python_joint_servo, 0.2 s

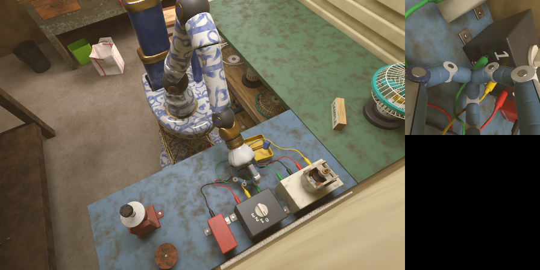R joints -56 15 -52 133 -23 -15 93, 571 62 46, 78 5 -62, 36 -85 39, 0, tips 0 -10 133, 5 3 131, -7 5 133. Torso joints 403. Base. Camera 713 -155 775, -47 18 -86, 45 89 -7
arm.servo_j([-0.983, 0.270, -0.904, 2.318, -0.397, -0.270, 1.625])
arm.gripper.move(0.000)
arm.move_thumb(0.000, -0.010, 0.133)
arm.move_index(0.005, 0.003, 0.131)
arm.move_middle(-0.007, 0.005, 0.133)
torso.move(0.403)
base.move(0.000, 0.000, 0.000)

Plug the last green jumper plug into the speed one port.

arm.servo_j([-0.905, 0.296, -0.835, 2.274, -0.442, -0.263, 1.672])
arm.move_thumb(0.000, -0.005, 0.131)
arm.move_index(0.002, 0.001, 0.129)
arm.move_middle(-0.001, 0.001, 0.129)
